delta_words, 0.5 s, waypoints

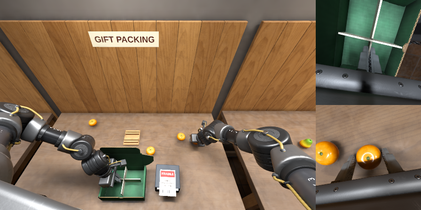R 243 794 476, 0 91 42, 100 0 0, 60. L -194 756 234, 25 97 0, 0 0 -100, 2. Base. Head 15 45. Camera 819, 0 71 71, 100 0 0

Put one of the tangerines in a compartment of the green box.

R down 1 tipaway 0 close 10 L left 1 down 24 tipaway 0 open 18 B500500500 E500501
